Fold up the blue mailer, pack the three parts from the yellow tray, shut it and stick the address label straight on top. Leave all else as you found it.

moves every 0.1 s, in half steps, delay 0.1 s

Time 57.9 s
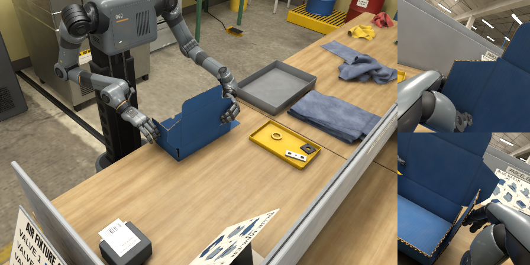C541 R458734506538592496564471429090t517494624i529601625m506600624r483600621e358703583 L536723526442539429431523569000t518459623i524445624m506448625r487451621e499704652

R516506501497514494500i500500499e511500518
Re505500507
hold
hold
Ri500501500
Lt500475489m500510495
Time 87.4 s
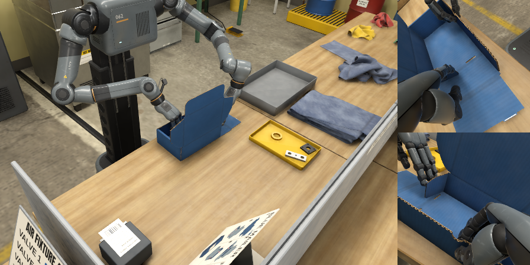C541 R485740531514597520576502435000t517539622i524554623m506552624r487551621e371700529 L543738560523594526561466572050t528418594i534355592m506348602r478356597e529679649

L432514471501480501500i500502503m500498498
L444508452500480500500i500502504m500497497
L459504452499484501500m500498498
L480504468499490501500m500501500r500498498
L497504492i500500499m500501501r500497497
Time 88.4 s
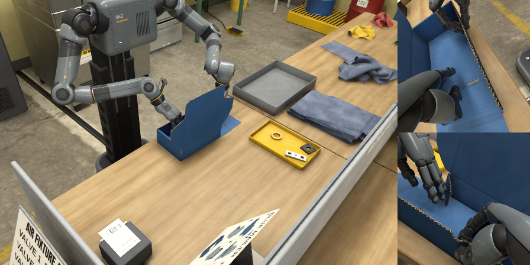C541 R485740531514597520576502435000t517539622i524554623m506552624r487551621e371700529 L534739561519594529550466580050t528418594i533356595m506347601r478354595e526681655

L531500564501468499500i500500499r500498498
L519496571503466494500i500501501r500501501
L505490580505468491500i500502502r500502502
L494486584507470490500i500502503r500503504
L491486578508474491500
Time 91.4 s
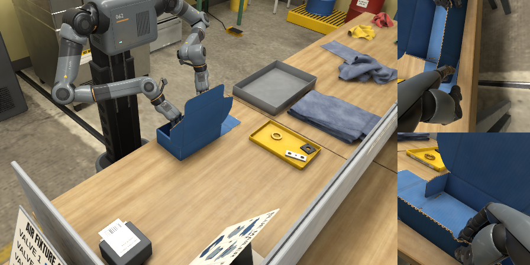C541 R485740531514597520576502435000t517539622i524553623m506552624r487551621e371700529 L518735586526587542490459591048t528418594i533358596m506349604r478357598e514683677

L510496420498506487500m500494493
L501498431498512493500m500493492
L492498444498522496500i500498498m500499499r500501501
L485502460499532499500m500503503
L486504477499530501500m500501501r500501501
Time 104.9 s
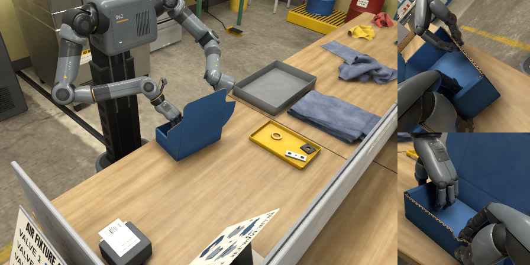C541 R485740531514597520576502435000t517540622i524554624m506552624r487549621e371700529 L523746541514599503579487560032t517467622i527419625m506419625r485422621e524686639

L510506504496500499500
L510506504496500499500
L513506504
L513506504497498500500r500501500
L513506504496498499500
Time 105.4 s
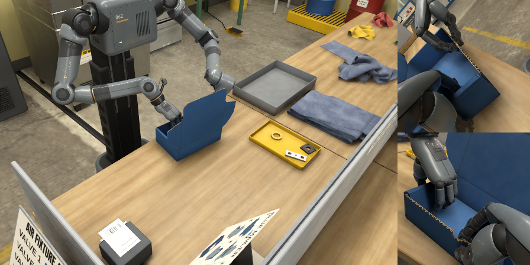C541 R485740531515597520576502435000t517540622i524554624m506552624r487549621e371700529 L523747541513599500579489561032t517467622i527418625m506418625r485421621e524687641

L514506505
L514506505497498497500
hold
L514506502499498499500r500501499
L516506503499498499500
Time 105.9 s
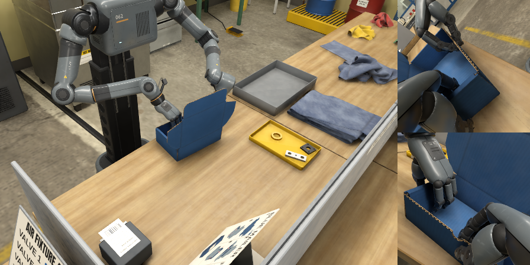C541 R485740531515597520576502435000t517540622i524555624m506552624r487549621e371701529 L524747541513599497579491561033t517467622i527417625m506417625r484420621e524687642

L516506503497498497500r500501500
L516506503497498497500r500501500
Lr500501500
L516508503499496499500m500504499
L516508503r500501500
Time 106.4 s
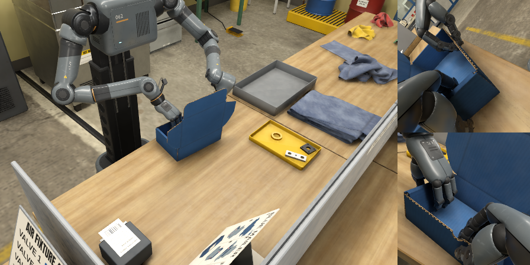C541 R485740531515597520576502435000t517540622i524555624m506552624r487549621e371701529 L524747542513599495578493562034t517467622i527416625m506416625r484419621e524687644

L516506503499498499500t500499499
L516506503t500498499i499508499
L516506503499498499500t500497499i499509499
Lt500497499m500505499
Lt500497499i499510499
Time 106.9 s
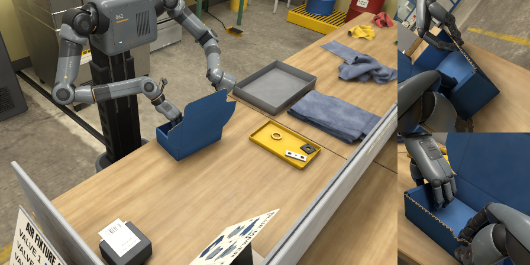C541 R485740531515597520576502435000t517540622i524555624m506552624r487549621e371701529 L525747542513599493578494562032t517465621i527416624m506416625r484419621e523687644

Lt500497499r500502500
Lt500497499i499511499m500506499
Lt501496499
Lt501496499i499512499r500502500
Lt501496499m500506499
Lt500497499i499513499r500503500
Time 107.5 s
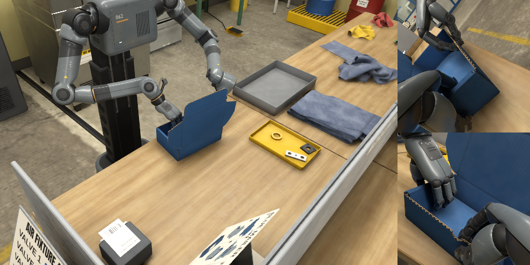C541 R485740531515597520576502435000t517540622i524555624m506552624r487549621e371701529 L525747542513599493578494562025t518459620i527417624m506417624r484419621e523687644

Rt501524489i499482492 Lt500496499m500507499
Li499514499
L516506503t501495498i499514499m500507499r500503499
Lt501494498i499515499
Lt501493497m500507499r500503500
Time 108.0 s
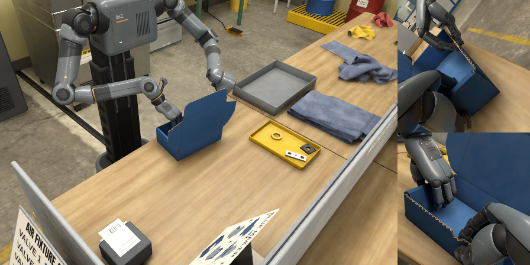C541 R485740531515597520576502435000t517540622i524555624m506552624r487549621e371701529 L525747542513599493578494562023t518458620i527418624m506418624r484420621e523687644

Lt501492497i499515498m500508499r500503500
L514506505t501492497i499516498r500503500
Lt501491496i499516498m500508499r500504500
Lt501490496i499517498
L514504502t502489495m500508498r500504500
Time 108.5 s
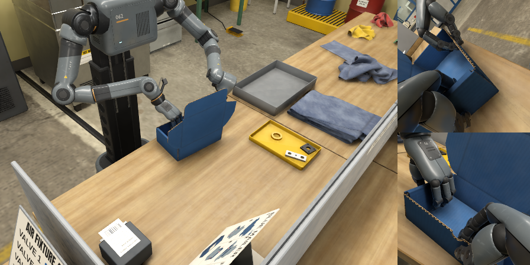C541 R485740531515597520576502435000t517540622i524555624m506552624r487549621e371701529 L525747542513599493578494562017t518455619i526422624m506422624r485423621e523687645

L514504502t502489495i499516497m500508498r500504499
L514504502500498497500t502488495i499517497r500504499
Lm500507499r500504499
L507504501i499513497m500506499r500503500
Lt501492496i499514497
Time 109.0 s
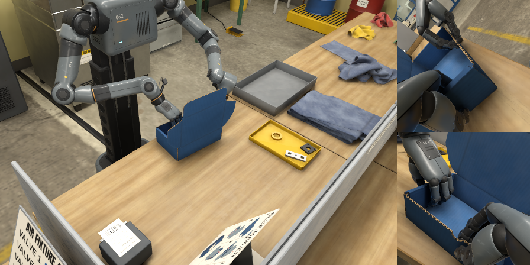C541 R485740531515597520576502435000t517540623i524554624m506552624r487549621e371701529 L526747543514599493578494562005t519449617i526428624m506427623r485427620e523687645

Lt501491496m500506499
Li499514497r500503500
L509504502
Li499515496m500507498
Lr500504499
L510504504
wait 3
L509504502
hold
L507504501
L506506500t500491496
hold
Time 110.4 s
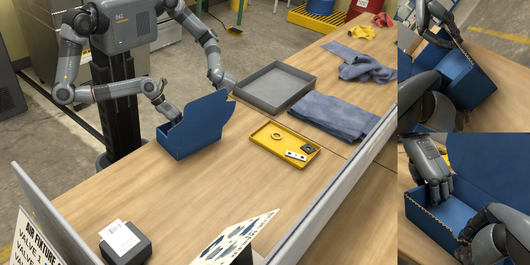C541 R485740531515597520576502435000t517540623i524554624m506552624r487549621e371701529 L526748542514599493578494562005t518450618i526429624m506428624r485428621e523687645

Ri499481491r500499500 L506504500i499514497
L506504500i499514497
Li499514497
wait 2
L504504501490500493500
L503502503478500485500t501492496
L502500504471500482500
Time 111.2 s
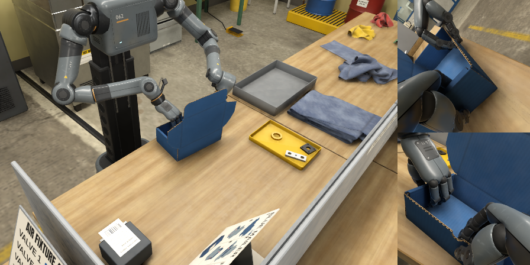C541 R485740531515597520576502435000t517540623i524554624m506552624r487549621e371701529 L526747542518597486578495563005t518450618i526430624m506429624r485429621e522688649

L502500504469500480500t501492497i500512497
L502502504465502479500
L503506506462502476500i500511497
L503508506464502478500r500502500
L503508506469502480500t502490496
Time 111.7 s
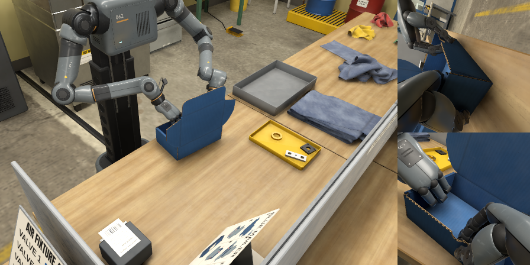C541 R485740532515597520576502435000t517539623i524554624m506552624r487549621e371701529 L525747542534583457578500562005t517452620i526431624m506430624r485429620e515690663

L504512504482500487500i500510498
L507520501491500492500i500510498
L508526500i500510498
L508528500t502487493i499512497m500505499r500503499
hold
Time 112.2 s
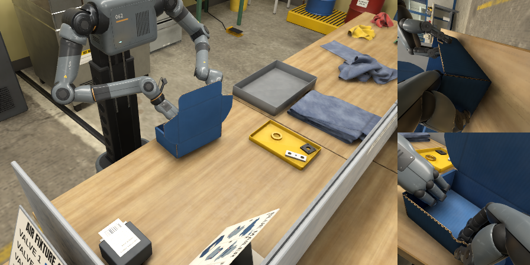C541 R485740532515597520576502435000t517539623i524554624m506552624r487549621e371701530 L525746543538578451578501562004t518452620i525432624m506430623r485430621e513691665

L509528502
hold
hold
hold
L506522500499502499500t501493497i500506498m500503499r500501500
L504518498502504504500t500500501i500501500m500501500r500501500
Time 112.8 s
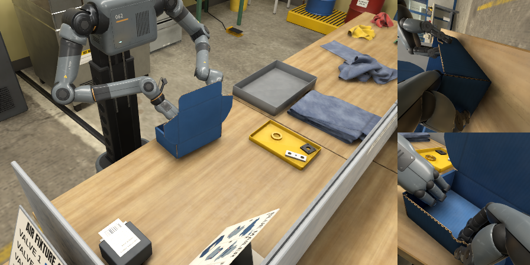C541 R485740532515597520576502435000t517539623i524554624m506552624r487549621e371701530 L525746543537579451578501562004t517452620i525432624m506431624r485430620e514690665

L503514497503506508500t500501500i500499500m500499500r500499500
L500506497505506510500t500501500i500498500m500498500r500498500
L497496497508506512500t500501499i500497500m500497500r500497500
L496486499512504514500t500501499i500497500m500497500r500496500
L494464500522496517500t500517501i501491500m500491500r499491500
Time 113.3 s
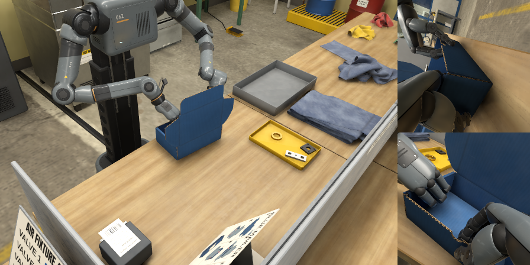C541 R485740531514597520576502435000t517539623i524554624m506551624r487549621e371701529 L524746542527586457580505559012t517457621i526429624m506428624r485428621e519687661

L492442503531488523500t500530502i501488501m500488501r499488500
L492426506540480528500t500528502m500491500r499492500
L495422509545472530500t500515501i500497500m500497500r500498500
L505438507541470532500t500504501i500502500m500502500r500502500
L520460508534468537500i500504500m500503501r500504500
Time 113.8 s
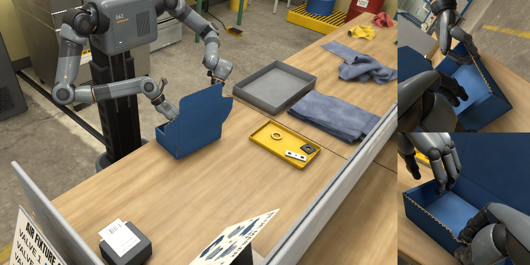C541 R485740531514597520576502435000t517539623i524554624m506551624r487549621e371701529 L522729545509599490568501573052t517486623i527418625m506417624r484417621e527682653

L540474515530466541500m500503500
L558478523528464544500m500502500
L568484529523462546500
L574488532519460547500
L574492529516460547500
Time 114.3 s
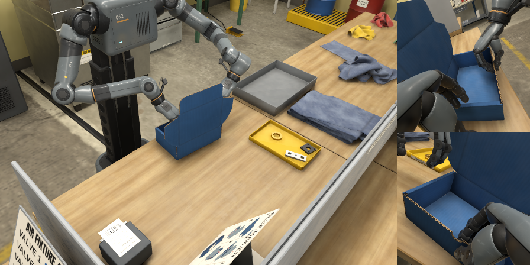C541 R485740531514597520576502435000t517539623i524554624m506551624r487549621e371701529 L533721551469594512539502592048t517486624i526421625m506421624r484421621e530678650

L571494523513458545500
L559500513511458542500e503496494
L550504499509458541500
L547506472505456539500
L548508447499454540500
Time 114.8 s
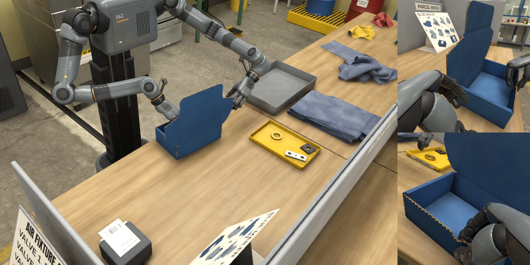C541 R485740531514597520576502435000t517539623i524554624m506551624r487549621e371700529 L548719554431572500500500600048t517486624i526421625m506421624r485421621e530679647

L553508427495452538500
L557508414495450538500
L552510410493452537500
L541510410493456531500
L508508426495470520500
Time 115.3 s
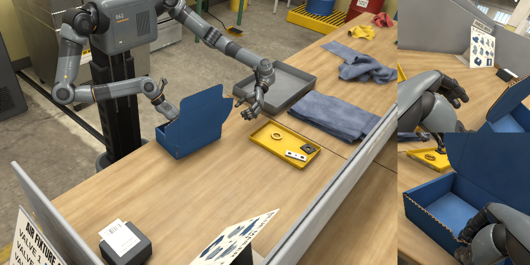C541 R485740531514597520576502435000t517539623i524554624m506551624r487549621e371700529 L560719531417543463458496591048t517486624i526421625m506421624r485421621e528681629

L475506447498486509500
L455508475e486524525
L452508497e487524545
L454512523e486524560
L461510540e483520566
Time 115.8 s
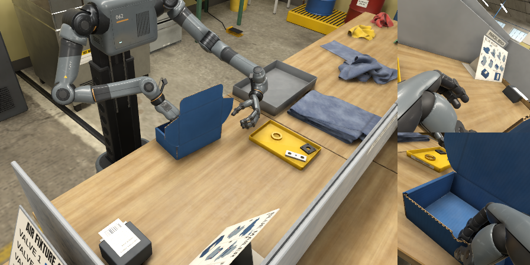C541 R485740531514597520576502435000t517539623i524554624m506551624r487549621e371701529 L552720522419537455450495586048t517485624i526421625m506421624r485421621e524687636

Rt501526488m500496498 L463516544500500500500
L459518536500498500500
L452518524499494499500t499504500
L445510513497490497500
L446498494494490497500t498506500
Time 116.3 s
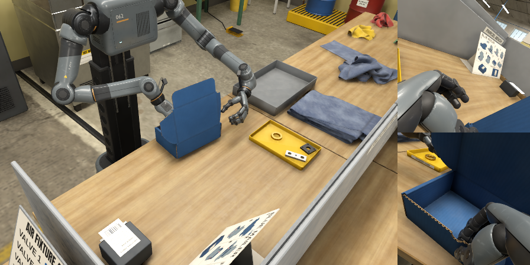C541 R485740532514597520576503435000t517539623i524553624m506551623r487549621e371700529 L540723531421538452446495584044t518482623i526421625m506421624r485421621e518691652

L449488478494490497500t498507500
L457482467496490499500
L467480462496490499500t500505500
L482488473t501503500
Lt502501501
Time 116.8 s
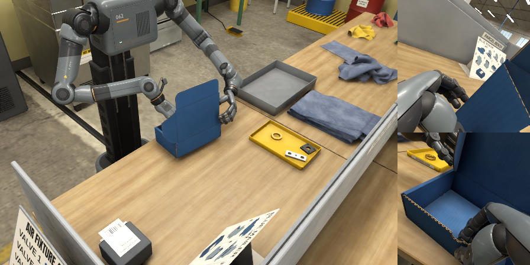C541 R485740532514597520576502435000t517539623i524553624m506552623r487549621e371700529 L529719525427537443439500579051t515489623i526421625m506421624r485421621e516693655

Lt503499501
Lt503498501
Lt503498500
Lt503497500
hold
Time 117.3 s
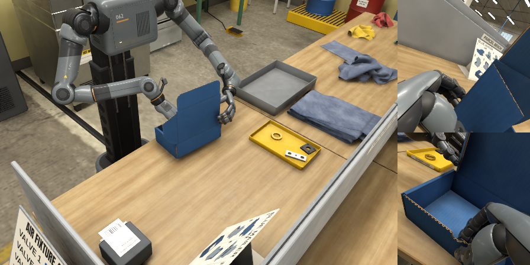C541 R485740531514597520576502435000t517539623i524553624m506552623r487549621e371700529 L528718524427537443439500579050t516488624i526421625m506421624r485421621e516693654

L500502497t501501500i500505500m500505500r500505500
L498502493
L494500489t500501500i500505500m500505500r500505500
L492500488i499506500m500505500r500505500
L492500488i499506500m500505500r500504500
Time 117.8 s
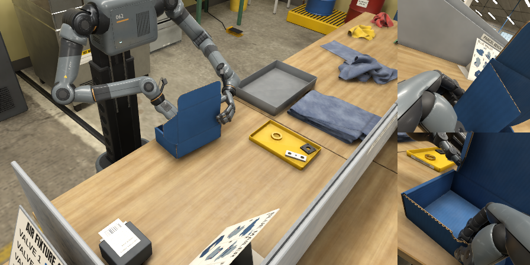C541 R485740531514597520576502435000t517539623i524554624m506552623r487549621e371700529 L527718523427537443439500579045t516488624i526427625m506426624r485426621e516693653

L494500489i499506500m500505500r500504500
L495500490i499506500m500505500r500504500
L497500492i499506500m500505500r500504500
L497502492i499506500m500505500r500504500
L498502490i500501500m500505500r500504500
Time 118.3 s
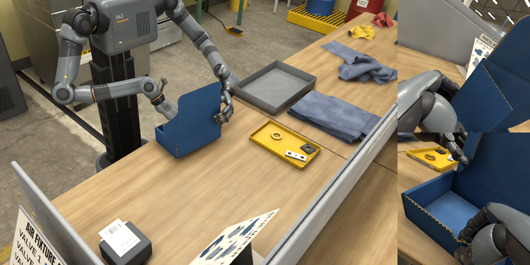C541 R485740531514597520576502435000t517539623i524553624m506552623r487549621e371700529 L525717520427537443439500579036t516489624i525437625m506435625r486433621e516693652

L500504492m500505500r500504500
L501502493m500505500r500504500
L501502493t502487499i499507498m500502499r501508500
L500502494t503475496i499514496m500503498
L501502496t503466492i499518494m500506497r500504499
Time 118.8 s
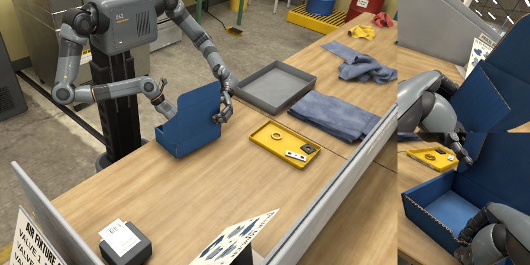C541 R485740531514597520576502435000t517539623i524553624m506552623r487549621e371700529 L525716518427537443439500579027t516484624i525441624m506440624r486440621e517693650

L501504496t502475493r500506498
Lt500489498i499511497m500507499r501507497
L504504498t500493499i499511497r500506498
Lt501489497i499513496m500505499
Lt501484495i499513495m500505498r500505498
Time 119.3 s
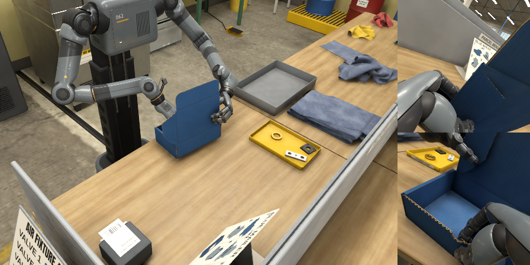C541 R485740531514597520576502435000t517539623i524553624m506551623r487549621e371700529 L525716517427537443439500579005t517470622i524449623m506446623r487445620e517693650

Lt502480493i499513493r500505498
Lt501489497i499507497m500503499r500503499
Rm500497499 L501506501t500499500i500500499m500499500r500499500
L503506503t500501500i500499500
L503506506t500502500i500498500m500498500r500498500
Lt500502500i500498500m500498500r500498500
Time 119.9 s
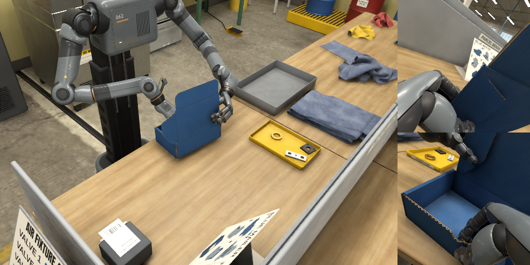C541 R485740531514597520576502435000t517539623i524554624m506552624r487549621e371700529 L525716518427537443439500579010t516472622i524447624m506444624r486442620e517693650

L506504505t500502500i500498500m500497500r500498500
L507504507t501508500i501488500m500491499r499492500
L507504507t501515501i502480501m500485500r499485500
L510504507t501522500i502476500m500484501r498481500
L513502509t501520499i502483500m500484501r499488500
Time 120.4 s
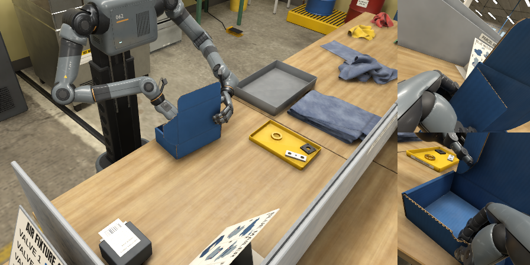C541 R485740531514597520576502435000t517539623i524554624m506552624r487549621e371700529 L526716519427537443439500579044t516488623i526427625m506429624r485427621e517693651

L519502515t501514499i501492500r499492500
L525502520e509490508
L532500524t501502500
L538498529t500495501
L543494536501500499500t500492501
